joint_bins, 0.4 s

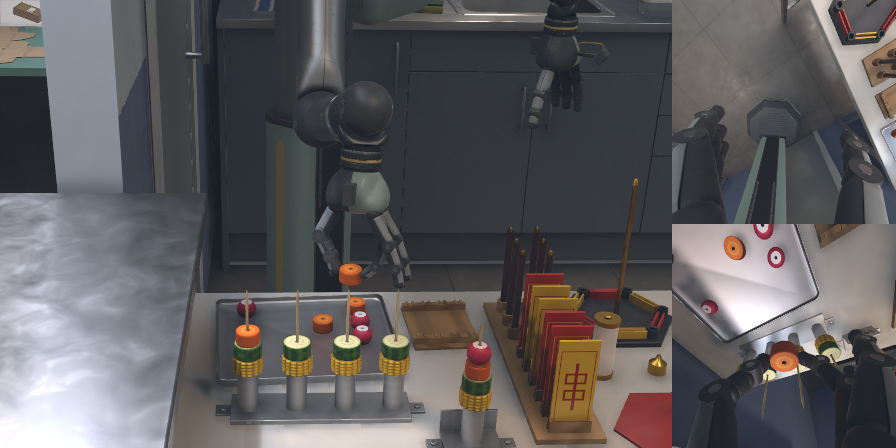R joints 18 24 41 86 -1 -105 -62, 452 -680 188, 6 -20 -98, 95 31 0, 28, tips 0 -23 145, 23 79 145, 0 22 146, -23 79 145. L joints 113 -2 -115 93 -63 21 -85, 481 -62 280, 0 0 -100, 0 -100 0, 126, tips 0 76 145, 23 -74 147, 0 -74 147, -23 -74 147. Torso joints 839. Base. Camera 1195 -1807 855, -52 75 -41, 82 57 2

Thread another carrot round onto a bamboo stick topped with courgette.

180 149 107 73 110 139 110 27 128 128 128 128 128 128 128 128 128 128 128 128 128 128 128 129 128 128 128 255 128 128 128 128 128 128 128 128 128 128 128 128 128 128 128 128
